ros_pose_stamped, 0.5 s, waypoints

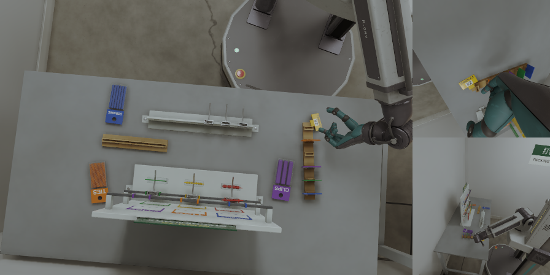R 398 133 832, -30 -88 -37, 62 12 -78, 41, tips 15 7 122, 15 88 122, 7 36 87, -9 31 78, -18 32 70. Base. Camera 689 -154 2066, -9 -3 -99, -35 94 0
pose: {position: {x: 0.3979, y: 0.1330, z: 0.8323}, orientation: {x: 0.361, y: 0.743, z: -0.559, w: 0.071}}
gripper: {position: 0.0408}
thumb: {thumb_x: 0.0152, thumb_y: 0.0065, thumb_z: 0.1215}
index: {index_x: 0.0147, index_y: 0.0884, index_z: 0.1220}
middle: {middle_x: 0.0066, middle_y: 0.0362, middle_z: 0.0869}
ring: {ring_x: -0.0090, ring_y: 0.0314, ring_z: 0.0784}
little: {little_x: -0.0180, little_y: 0.0322, little_z: 0.0697}
base: {forward: 0.0000, left: 0.0000, turn_left: 0.000}

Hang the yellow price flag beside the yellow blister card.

pose: {position: {x: 0.4085, y: 0.1426, z: 0.8232}, orientation: {x: 0.096, y: 0.825, z: -0.552, w: 0.072}}
gripper: {position: 0.0412}
thumb: {thumb_x: 0.0148, thumb_y: 0.0061, thumb_z: 0.1215}
middle: {middle_x: 0.0066, middle_y: 0.0362, middle_z: 0.0870}
ring: {ring_x: -0.0090, ring_y: 0.0311, ring_z: 0.0770}
little: {little_x: -0.0178, little_y: 0.0323, little_z: 0.0703}
base: {forward: -0.0001, left: 0.0000, turn_left: 0.000}
